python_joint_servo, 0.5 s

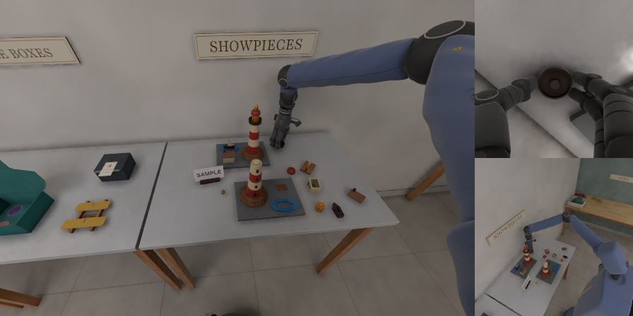R joints 104 22 -125 74 -65 20 -3, 930 -187 24, -1 0 -100, -83 56 0, 51, tips 0 -37 176, 15 37 178, -15 36 178. Torso joints 630. Base. Camera 141 0 650, 72 4 -69, 5 -100 0
arm.servo_j([1.811, 0.379, -2.176, 1.300, -1.132, 0.344, -0.051])
arm.gripper.move(0.051)
arm.move_thumb(0.000, -0.037, 0.176)
arm.move_index(0.015, 0.037, 0.178)
arm.move_middle(-0.015, 0.036, 0.178)
torso.move(0.630)
base.move(0.000, 0.000, 0.000)

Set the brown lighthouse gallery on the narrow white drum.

arm.servo_j([1.858, 0.402, -2.151, 1.365, -1.170, 0.347, -0.024])
arm.gripper.move(0.034)
arm.move_thumb(0.000, -0.029, 0.175)
arm.move_index(0.015, 0.030, 0.177)
arm.move_middle(-0.015, 0.031, 0.177)
